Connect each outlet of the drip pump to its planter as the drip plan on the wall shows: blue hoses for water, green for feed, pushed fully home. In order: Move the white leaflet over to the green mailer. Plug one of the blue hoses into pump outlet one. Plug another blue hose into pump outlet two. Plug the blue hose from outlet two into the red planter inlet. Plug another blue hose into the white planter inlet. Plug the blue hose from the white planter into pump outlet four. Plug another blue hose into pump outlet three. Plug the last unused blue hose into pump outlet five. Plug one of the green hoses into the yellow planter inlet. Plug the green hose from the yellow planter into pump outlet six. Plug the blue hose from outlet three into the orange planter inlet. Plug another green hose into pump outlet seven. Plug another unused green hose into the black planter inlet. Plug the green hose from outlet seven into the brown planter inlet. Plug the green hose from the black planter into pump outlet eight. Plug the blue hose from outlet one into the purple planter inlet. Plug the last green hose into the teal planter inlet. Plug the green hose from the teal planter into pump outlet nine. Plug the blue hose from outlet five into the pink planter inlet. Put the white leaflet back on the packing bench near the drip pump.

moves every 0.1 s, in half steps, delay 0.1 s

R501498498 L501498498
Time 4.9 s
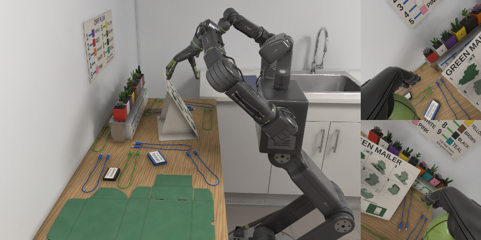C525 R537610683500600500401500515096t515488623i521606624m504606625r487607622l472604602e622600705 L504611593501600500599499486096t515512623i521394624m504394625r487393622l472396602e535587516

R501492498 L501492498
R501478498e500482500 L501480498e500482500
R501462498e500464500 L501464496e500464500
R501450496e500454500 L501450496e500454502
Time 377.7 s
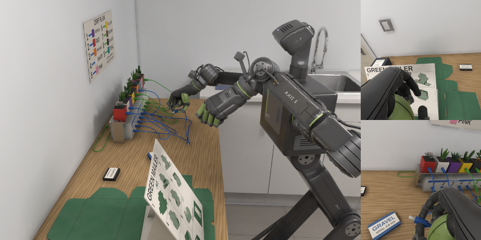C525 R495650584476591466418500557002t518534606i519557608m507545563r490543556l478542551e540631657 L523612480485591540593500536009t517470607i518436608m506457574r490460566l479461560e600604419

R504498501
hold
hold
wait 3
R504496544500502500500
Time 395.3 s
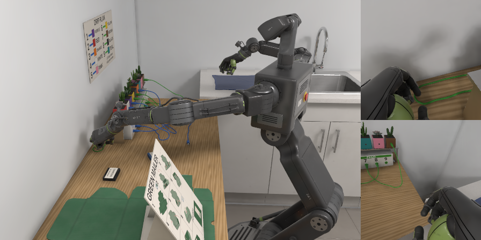C525 R566647716469591473435501576009t517530606i518564608m507544574r490540566l479539560e671623716 L413691590499590543600499504009t517470607i518436608m506457574r490460566l479461560e500626531

L496526509
L500520500
L503520497
hold
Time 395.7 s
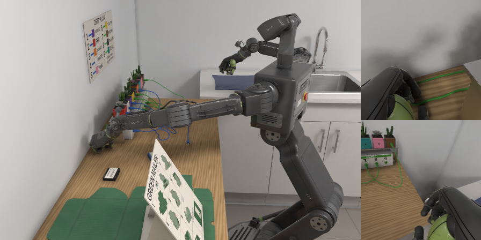C525 R566647716469591473435501576009t517530606i518564608m507544574r490540566l479539560e671623716 L412697591499590543600499503009t517470606i518436608m506457574r490460566l479461560e500630534

L502506500
hold
hold
Lt500496500i501505500
hold
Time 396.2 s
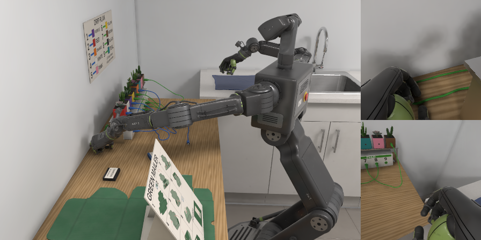C525 R566647716469591473435501576009t517530606i518564608m507544574r490540566l479539560e671623717 L412697591499590543600500503009t518470606i518436607m506457574r490460566l479461560e500630534

Lt500496500
Li500504501
Lt499498501i500504501
Lt499498501i500504501
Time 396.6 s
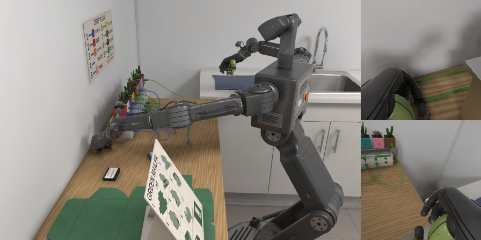C525 R566648716469591473435501576009t517530606i518564608m507544574r490540566l479539560e671623716 L412697591499590543600500503002t518466606i519442608m506457574r490460566l479461560e500630534

Lt499497500i500505500
Li500505500
Lt500497500
Lt500497501i501503500
